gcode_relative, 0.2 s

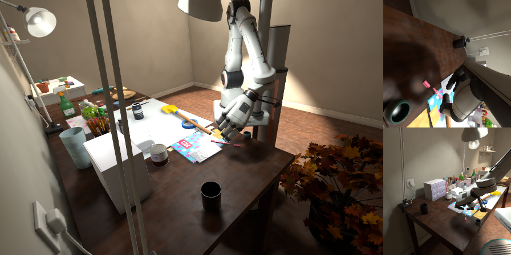R 145 441 56, 49 -30 -82, 39 91 -10, 5, tips 25 48 155, 25 85 157, 9 62 105, -14 57 94, -31 56 84. Camera 214 1148 507, 10 -87 -49, -99 -7 -9

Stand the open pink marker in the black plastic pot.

G91 G1 X0.9 Y-1.1 Z-14.4 A1.5 B-1.3 C-2.8 S4.8
